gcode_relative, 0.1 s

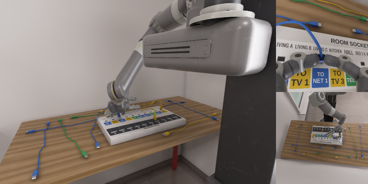R 581 61 76, 70 -28 -66, -11 -95 29, 7, tips 0 -17 158, 30 127 155, 0 13 161, -30 126 156. Base. Camera -217 405 404, 83 -50 -23, -52 -85 -1

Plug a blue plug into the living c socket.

G91 G1 X0.4 Y-2.1 Z-1.0 A3.3 B-0.6 C0.0 S0.0
